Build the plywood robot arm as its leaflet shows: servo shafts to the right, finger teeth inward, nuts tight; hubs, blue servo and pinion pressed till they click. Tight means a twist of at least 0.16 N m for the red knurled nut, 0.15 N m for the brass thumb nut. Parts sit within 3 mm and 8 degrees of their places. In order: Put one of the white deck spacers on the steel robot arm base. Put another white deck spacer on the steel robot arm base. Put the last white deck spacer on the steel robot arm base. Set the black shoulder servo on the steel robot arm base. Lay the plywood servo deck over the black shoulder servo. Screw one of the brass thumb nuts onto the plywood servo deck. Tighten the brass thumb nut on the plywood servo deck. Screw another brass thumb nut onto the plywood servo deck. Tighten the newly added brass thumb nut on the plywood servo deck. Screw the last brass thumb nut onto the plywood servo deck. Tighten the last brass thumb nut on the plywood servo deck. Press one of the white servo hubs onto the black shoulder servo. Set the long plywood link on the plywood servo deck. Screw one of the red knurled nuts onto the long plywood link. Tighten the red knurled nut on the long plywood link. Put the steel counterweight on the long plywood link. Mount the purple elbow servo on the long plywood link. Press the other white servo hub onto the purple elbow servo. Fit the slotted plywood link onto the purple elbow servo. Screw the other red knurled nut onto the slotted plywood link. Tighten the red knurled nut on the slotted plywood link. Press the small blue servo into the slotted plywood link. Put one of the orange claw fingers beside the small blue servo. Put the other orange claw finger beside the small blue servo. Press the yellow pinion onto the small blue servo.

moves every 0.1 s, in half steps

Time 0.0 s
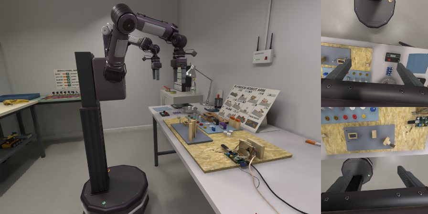C512 R527516474500600500524500403110e463444434 L493516557500600500475500597110e431432607

R496498501 L496500501
B501499498
B502497491
L498498501 B504493482
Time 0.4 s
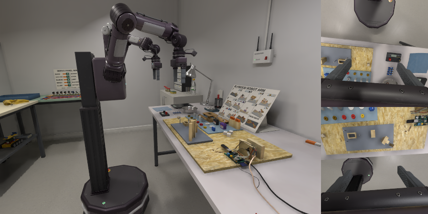C512 R527516471500600500523500403110e462444433 L494516555500600500477500597110e432432607

R499500498 B506489472
B508486464
B509483456
B510480449
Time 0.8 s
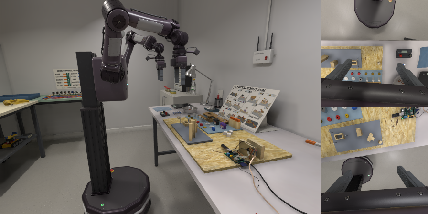C512 R525516451500600500511500401110e456444423 L502516539500600500489500599110e445432598

B512477442
B513475436
B514473430
B514471426
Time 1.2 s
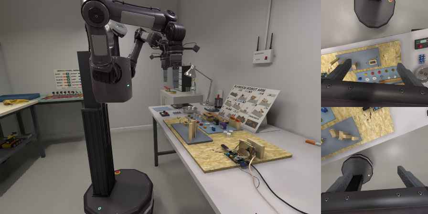C512 R515516419500600500491500400110e443444405 L511516509500600500509500600110e466432579

B515469423
B515468421
B516468420
B516469420
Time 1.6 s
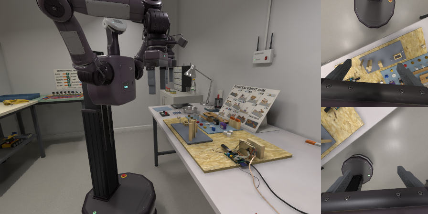C512 R495516382500600500467500406110e422444387 L512516471500600500533500594110e486432551

B515469421
B515469422
B515471425
B514473430
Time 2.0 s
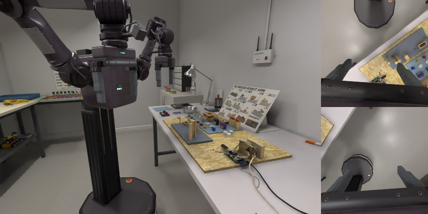C512 R468516353500600500446500416110e398444375 L505516435500600501554500584110e499432519

B513474434
B512476440
B511479447
B509483454
